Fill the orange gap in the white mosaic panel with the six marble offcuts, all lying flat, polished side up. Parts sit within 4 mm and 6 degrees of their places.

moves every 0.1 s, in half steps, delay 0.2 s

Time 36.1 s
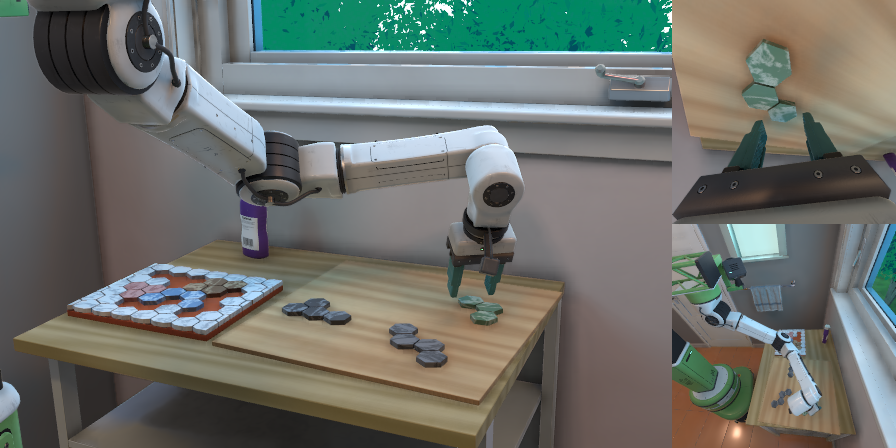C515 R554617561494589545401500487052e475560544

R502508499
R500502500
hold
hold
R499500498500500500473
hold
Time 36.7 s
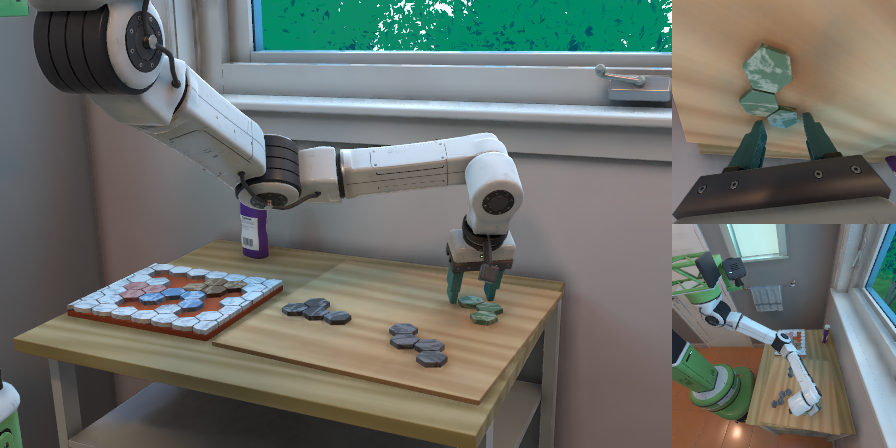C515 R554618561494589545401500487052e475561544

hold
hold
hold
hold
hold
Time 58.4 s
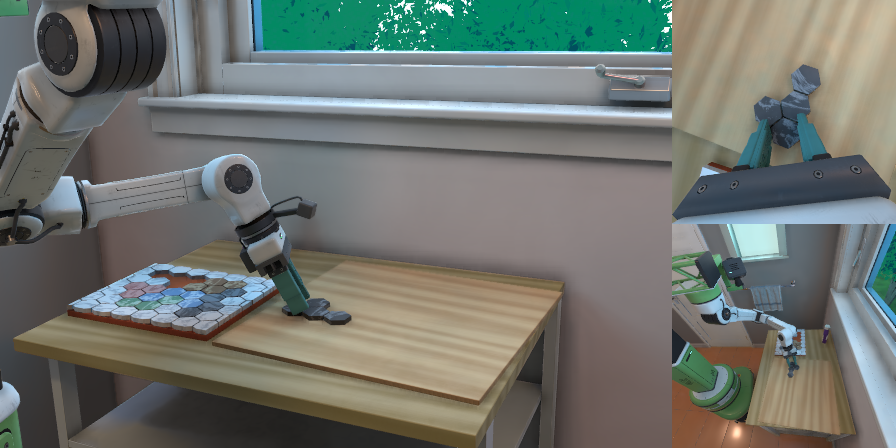C515 R485618555544590500500500400037e383567524

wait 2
R500486500
R498472501500504500500
R497464502500510500500
R490464504500518500500
R485472507502526499500e492470521
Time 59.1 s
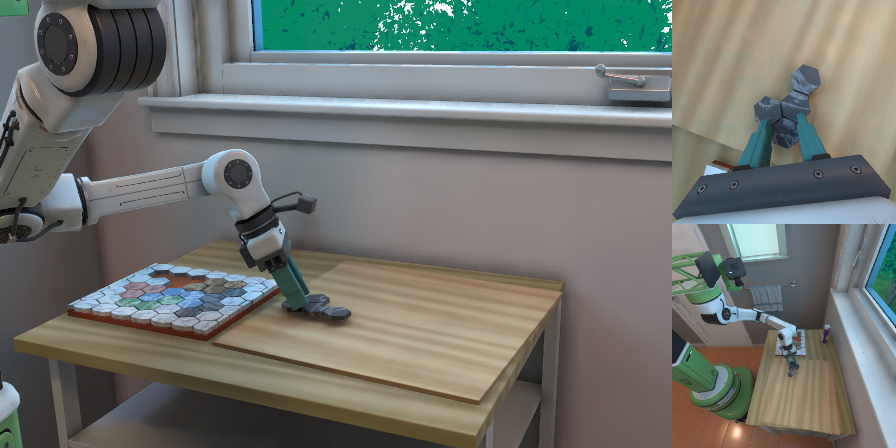C515 R485616555544590500499500400037e382566525

R483482511502532499500e490468522
R481492512499536498500
R479496511499538498500
R479498511500538500500
R479500511500538500500
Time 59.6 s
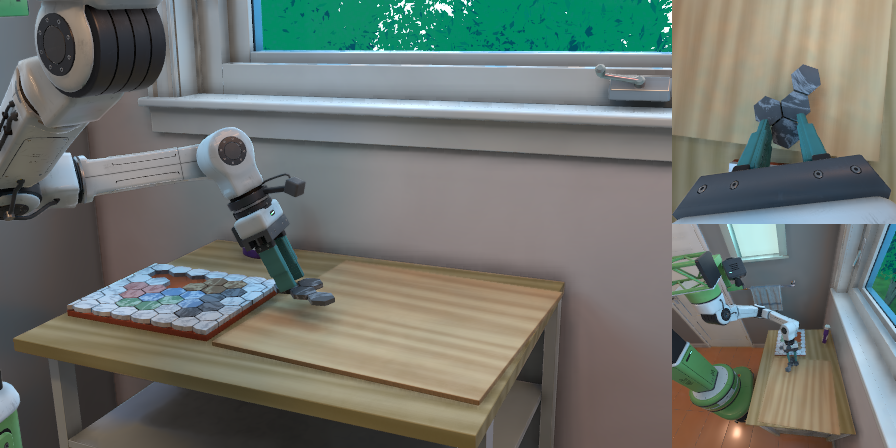C515 R481610557542590489474500403037e381559531

R479500511500538500500
R479498511500538500500
R479498511500540500500
R477500512500540500500e511476526
R475498513500538500500
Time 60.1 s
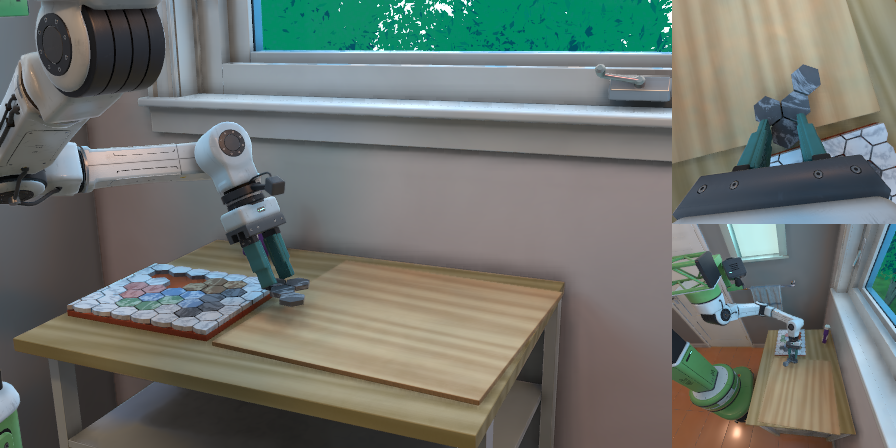C515 R475610560536590475441500419037e382554536

R477498512500538500500
R478498514500538500500
R478500514500538500500
R475500513500538500500
R475498513500538500500
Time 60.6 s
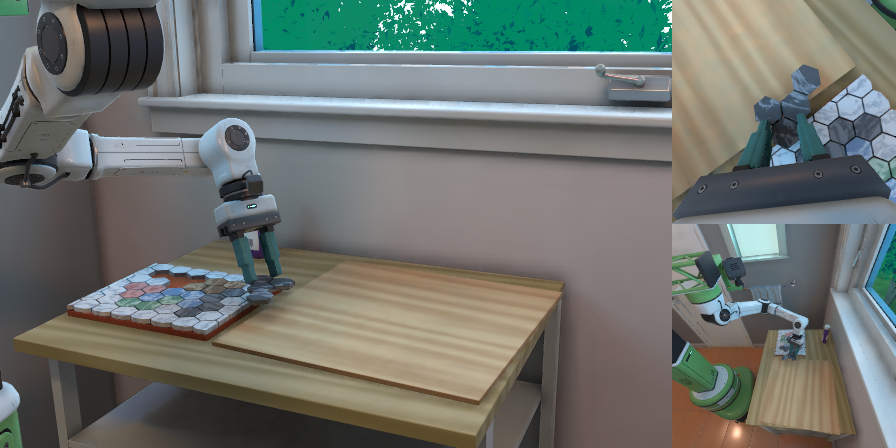C515 R468610564523590463414500449037e386548543

R478498514500538500500
R478498514500538500500e517476524
R476498515498538501500e515474524
R476498515500538500500
R474498516500538500500
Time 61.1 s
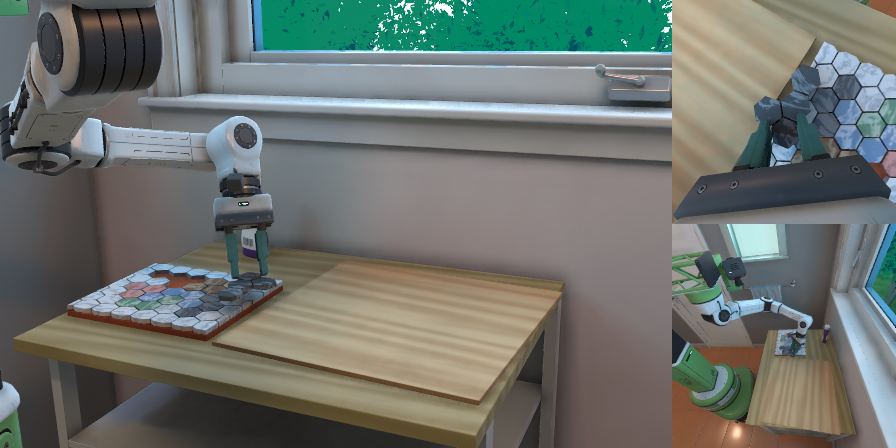C515 R463610567509590457402500479037e389544547

R476498515500538500500
R474500516501538502500
R476498515501538502500
R477498516498538501500
R476498517498538501500e515476517
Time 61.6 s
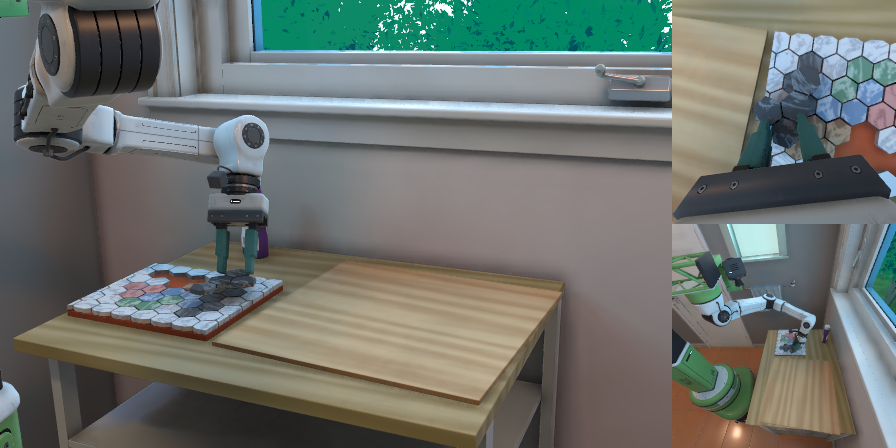C515 R456610572493590457401500516037e393539552

R477498516500538500500
R477498516500538500500
R476500517500538500500
R476498517500538500500
R477498519500538500500
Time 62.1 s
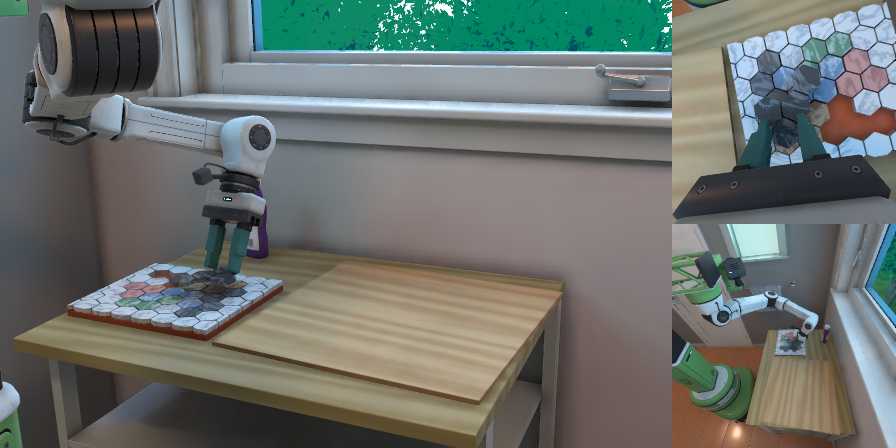C515 R449610576478590462413500550037e396534555

R478498518500538500500e505478509
R478498518500538500500e503476508
R478498518500538500500
R478498518500538500500
R478498518501538502500
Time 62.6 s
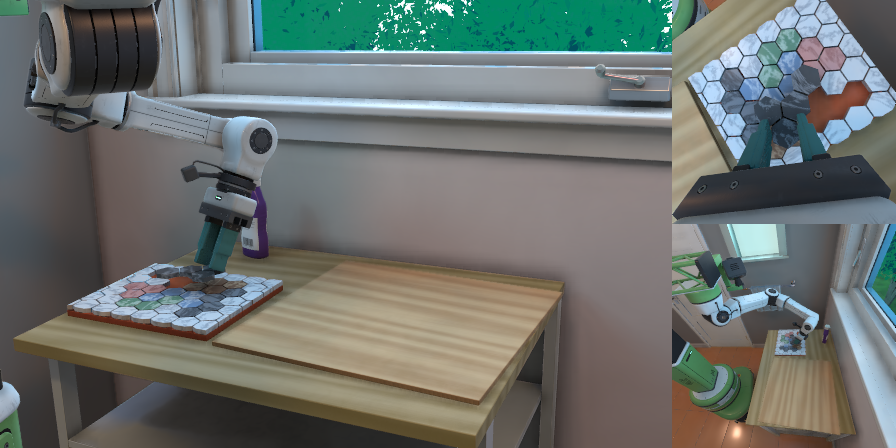C515 R442610582465590473440500580037e396528557

R477500519501538502500
R478504518500538500500
R480508517500536500500
R483512518500534500500e499484503
R485514514500526500500e498490501
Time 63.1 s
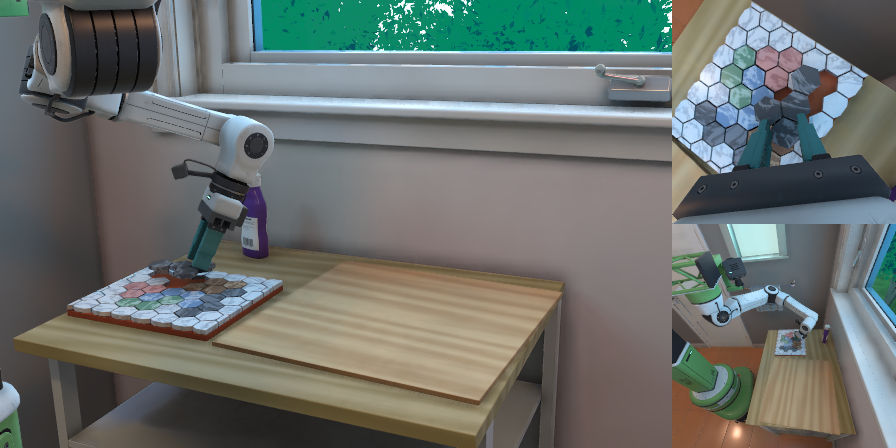C515 R436611587458590488472500596037e395525557

R489514509500520500500
R494510506500512500500
R499504503
R500502500
hold
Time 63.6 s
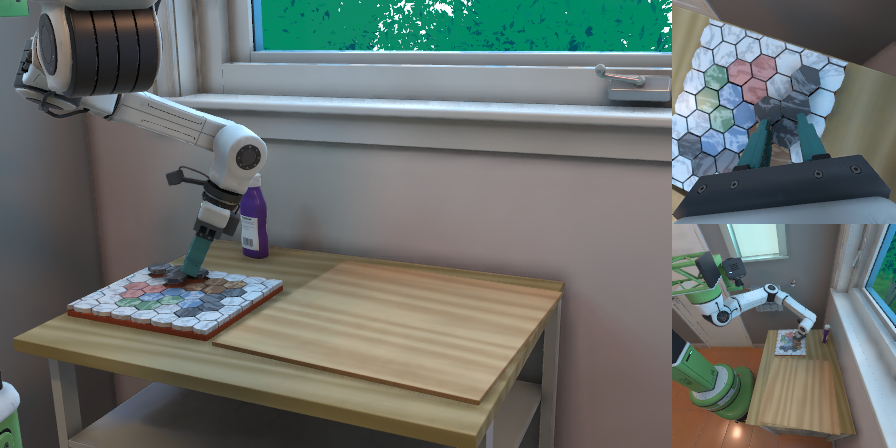C515 R433614590457590496491500600037e394524557

hold
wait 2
R500500500501500502500
R499504498
R501506497502500499500
R500508500501500494500
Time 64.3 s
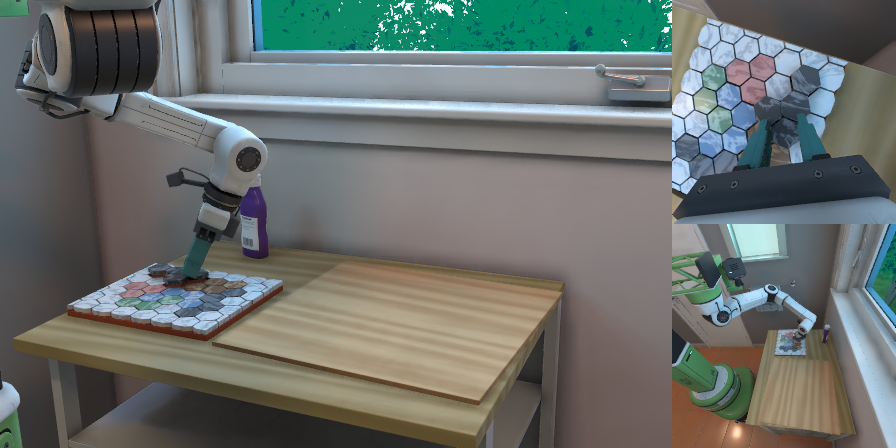C515 R433615590456590496491500600037e394524557

R500506500501500494500
R500504500500500496500
hold
hold
hold
